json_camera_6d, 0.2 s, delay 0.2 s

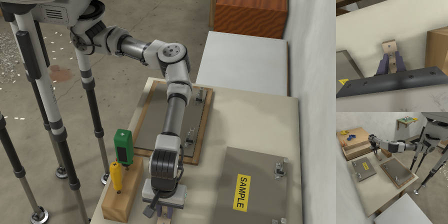R -9 285 1081, 0 71 70, -98 -15 15, 19. Base. Camera 999, 0 -71 -70
{"arm": {"position": [-0.009, 0.285, 1.081], "rotation": [-0.213, 0.688, -0.693, -0.977, -0.151, 0.150], "gripper": 0.019}, "base": [0.000, 0.000, 0.000]}

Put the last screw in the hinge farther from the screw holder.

{"arm": {"position": [-0.009, 0.289, 1.085], "rotation": [-0.214, 0.685, -0.697, -0.977, -0.150, 0.153], "gripper": 0.019}, "base": [0.000, 0.000, 0.000]}
